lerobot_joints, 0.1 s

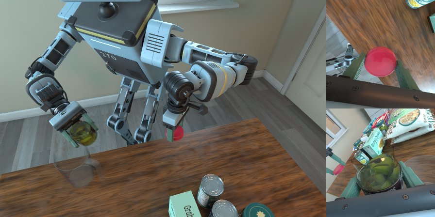R joints 91 6 -65 87 -109 37 9, 547 198 206, 22 92 -32, 88 -33 -35, 73. L joints -31 88 71 123 95 -100 121, 362 454 189, -1 0 -100, 100 -1 -1, 65. Torso joints 373. Camera 825 647 777, -64 -34 -69, -48 88 1
{"right_j1.pos": 90.8, "right_j2.pos": 6.4, "right_j3.pos": -64.7, "right_j4.pos": 86.5, "right_j5.pos": -108.6, "right_j6.pos": 36.5, "right_j7.pos": 9.2, "right_grip.pos": 67, "left_j1.pos": -31.4, "left_j2.pos": 88.2, "left_j3.pos": 71.4, "left_j4.pos": 122.7, "left_j5.pos": 95.2, "left_j6.pos": -99.9, "left_j7.pos": 120.9, "left_grip.pos": 59, "t1.pos": 373.5}

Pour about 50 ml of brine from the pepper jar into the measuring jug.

{"right_j1.pos": 90.8, "right_j2.pos": 6.5, "right_j3.pos": -64.6, "right_j4.pos": 86.8, "right_j5.pos": -109.0, "right_j6.pos": 36.7, "right_j7.pos": 10.0, "right_grip.pos": 58, "left_j1.pos": -31.3, "left_j2.pos": 88.2, "left_j3.pos": 71.4, "left_j4.pos": 122.8, "left_j5.pos": 95.2, "left_j6.pos": -99.9, "left_j7.pos": 120.9, "left_grip.pos": 51, "t1.pos": 373.5}
